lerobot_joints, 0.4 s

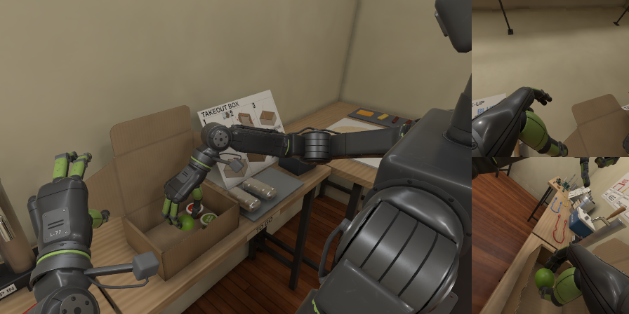R joints 67 -5 -63 68 70 -69 -23, 484 184 926, 3 3 -100, 10 99 3, 33, tips 15 21 125, 24 68 125, 6 69 125, -10 43 56, -22 42 51. L joints 11 27 41 112 98 -59 -31, 465 378 1128, 75 -56 -34, -41 1 -91, 89, tips 15 5 124, 24 -99 125, 6 -99 125, -10 -40 66, -21 -39 60. Torso joints 407. Base. Camera 23 506 1412, 59 -65 -49, -73 -68 2
{"right_j1.pos": 67.0, "right_j2.pos": -4.8, "right_j3.pos": -62.9, "right_j4.pos": 67.9, "right_j5.pos": 69.8, "right_j6.pos": -68.6, "right_j7.pos": -23.2, "right_grip.pos": 34, "right_thumb_x.pos": 15.3, "right_thumb_y.pos": 20.8, "right_thumb_z.pos": 124.6, "right_index_x.pos": 24.0, "right_index_y.pos": 68.3, "right_index_z.pos": 125.3, "right_middle_x.pos": 5.9, "right_middle_y.pos": 69.0, "right_middle_z.pos": 125.4, "right_ring_x.pos": -10.0, "right_ring_y.pos": 42.9, "right_ring_z.pos": 56.0, "right_little_x.pos": -22.0, "right_little_y.pos": 42.0, "right_little_z.pos": 51.0, "left_j1.pos": 11.1, "left_j2.pos": 27.0, "left_j3.pos": 41.5, "left_j4.pos": 111.8, "left_j5.pos": 98.1, "left_j6.pos": -59.4, "left_j7.pos": -30.7, "left_grip.pos": 92, "left_thumb_x.pos": 15.3, "left_thumb_y.pos": 4.9, "left_thumb_z.pos": 124.2, "left_index_x.pos": 23.6, "left_index_y.pos": -98.6, "left_index_z.pos": 125.4, "left_middle_x.pos": 6.0, "left_middle_y.pos": -98.8, "left_middle_z.pos": 125.3, "left_ring_x.pos": -9.6, "left_ring_y.pos": -40.3, "left_ring_z.pos": 66.4, "left_little_x.pos": -21.5, "left_little_y.pos": -39.4, "left_little_z.pos": 60.0, "t1.pos": 407.0, "forward.pos": 0.0, "left.pos": 0.0, "turn_left.pos": 0.0}

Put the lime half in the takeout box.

{"right_j1.pos": 67.0, "right_j2.pos": -4.6, "right_j3.pos": -64.0, "right_j4.pos": 67.2, "right_j5.pos": 70.5, "right_j6.pos": -67.4, "right_j7.pos": -23.7, "right_grip.pos": 19, "right_thumb_x.pos": 16.1, "right_thumb_y.pos": 33.1, "right_thumb_z.pos": 122.5, "right_index_x.pos": 23.4, "right_index_y.pos": 63.2, "right_index_z.pos": 124.3, "right_middle_x.pos": 6.5, "right_middle_y.pos": 62.6, "right_middle_z.pos": 123.6, "right_ring_x.pos": -10.1, "right_ring_y.pos": 43.1, "right_ring_z.pos": 55.8, "right_little_x.pos": -21.6, "right_little_y.pos": 42.0, "right_little_z.pos": 50.9, "left_j1.pos": 11.1, "left_j2.pos": 27.1, "left_j3.pos": 41.4, "left_j4.pos": 111.8, "left_j5.pos": 98.1, "left_j6.pos": -59.4, "left_j7.pos": -30.7, "left_grip.pos": 92, "left_thumb_x.pos": 15.2, "left_thumb_y.pos": 5.0, "left_thumb_z.pos": 124.2, "left_index_x.pos": 23.9, "left_index_y.pos": -98.4, "left_index_z.pos": 125.4, "left_middle_x.pos": 6.0, "left_middle_y.pos": -98.4, "left_middle_z.pos": 125.3, "left_ring_x.pos": -9.6, "left_ring_y.pos": -40.3, "left_ring_z.pos": 66.5, "left_little_x.pos": -21.3, "left_little_y.pos": -39.4, "left_little_z.pos": 60.1, "t1.pos": 406.9, "forward.pos": 0.0, "left.pos": 0.0, "turn_left.pos": 0.0}
